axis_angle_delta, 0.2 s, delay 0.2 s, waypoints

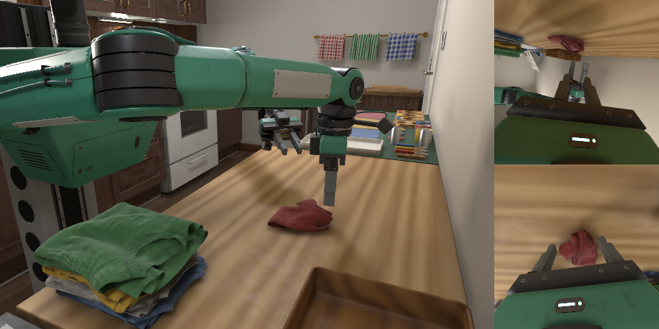R 646 78 81, 0 0 -100, 18 -98 0, 84. L 514 220 116, 59 -73 -33, 78 63 0, 29. Base. Camera 773 -576 352, -41 85 -32, 90 43 -1

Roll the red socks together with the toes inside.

right position: 0.1 0.0 0.0; rotation: -0.11 0.12 0.99 0.5; gripper: 8.1
left position: 0.1 0.0 -0.1; rotation: -0.13 0.10 -0.99 0.5; gripper: 3.4
base: 0.0 0.1 0.0
